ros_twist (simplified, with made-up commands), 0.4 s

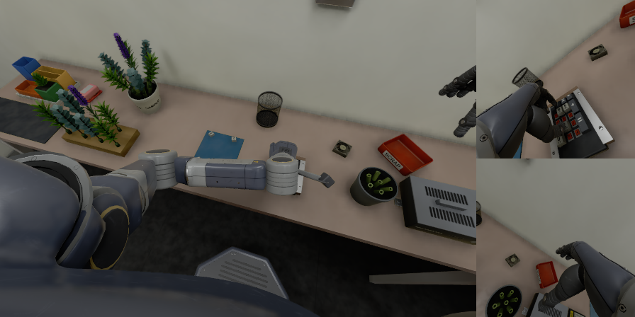R 512 -314 1165, 0 0 -100, 100 0 0, 96, tips 15 -12 123, 21 106 124, 4 106 125, -13 107 122, -28 104 102. L 444 -26 901, 15 -1 -99, -99 -2 -15, 23, tips 14 -22 123, 15 -76 125, 6 -44 74, -10 -40 66, -22 -39 60. Base. Head 17 59. Camera 91 19 1468, 50 15 -85, 30 -95 0

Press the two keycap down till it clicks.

right_twist: {linear: {x: 0.001, y: 0.000, z: 0.000}, angular: {x: 0.00, y: 0.00, z: 0.00}}
right_gripper: {position: 0.096}
right_thumb: {thumb_x: 0.000, thumb_y: 0.000, thumb_z: 0.000}
right_index: {index_x: 0.000, index_y: 0.000, index_z: 0.000}
right_middle: {middle_x: 0.000, middle_y: 0.000, middle_z: 0.000}
right_ring: {ring_x: 0.000, ring_y: 0.000, ring_z: 0.000}
right_little: {little_x: 0.000, little_y: 0.000, little_z: 0.000}
left_twist: {linear: {x: 0.001, y: 0.001, z: 0.038}, angular: {x: 0.00, y: 0.00, z: 0.00}}
left_gripper: {position: 0.016}
left_thumb: {thumb_x: 0.001, thumb_y: -0.030, thumb_z: -0.001}
left_index: {index_x: 0.000, index_y: 0.028, index_z: 0.000}
left_middle: {middle_x: 0.000, middle_y: 0.000, middle_z: 0.000}
left_ring: {ring_x: 0.000, ring_y: 0.000, ring_z: 0.000}
left_little: {little_x: 0.000, little_y: 0.000, little_z: 0.000}
cmd_vel: {linear: {x: 0.000, y: 0.000}, angular: {z: 0.000}}
head: {pan: 0.00, tilt: 0.00}
